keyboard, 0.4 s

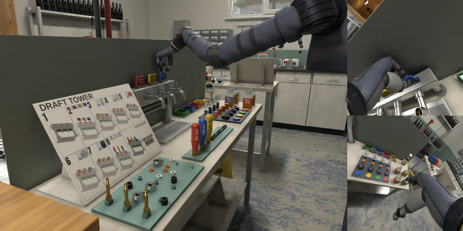R 632 7 1471, 0 100 0, -65 0 76, 96, tips 15 -12 123, 21 106 124, 4 106 125, -13 107 122, -28 104 102. L -50 134 1351, -10 99 5, 91 11 -40, 0, tips 15 -36 124, 16 -54 126, 7 -45 63, -10 -43 56, -22 -41 51. Base. Camera 1233, 0 26 97, 100 0 0

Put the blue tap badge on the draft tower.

L> f1 w1 k1 thumb -1 7 2 index -1 -7 3
